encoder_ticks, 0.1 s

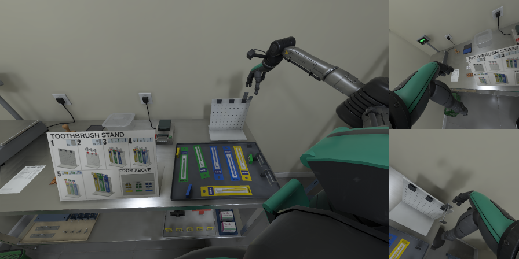R joints 90 81 -77 68 -106 67 -164, 487 -647 340, -1 -1 -100, 87 -48 0, 85, tips 15 -3 125, 24 97 126, 6 96 125, -10 41 65, -21 40 59. L joints 78 58 -35 107 70 -106 34, 460 292 485, 0 1 -100, -100 0 0, 96, tips 15 12 123, 21 -106 124, 4 -106 125, -13 -107 122, -28 -104 102. Torso joints 433. Base. Head -31 39. Camera 76 -45 604, 66 -41 -63, -52 -85 0
3077,2972,1177,2826,846,2815,187,85,15,-3,125,24,97,126,6,96,125,-10,41,65,-21,40,59,2939,2713,1646,3266,2842,841,2434,96,15,12,123,21,-106,124,4,-106,125,-13,-107,122,-28,-104,102,433,0,0,2048,1691,2491

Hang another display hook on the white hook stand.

3070,3087,1186,2999,850,2840,247,85,15,-4,125,24,97,126,6,96,125,-10,41,65,-21,39,60,2939,2713,1647,3267,2842,841,2434,96,15,12,123,21,-106,124,4,-106,125,-13,-107,122,-28,-104,102,433,0,0,2048,1691,2491
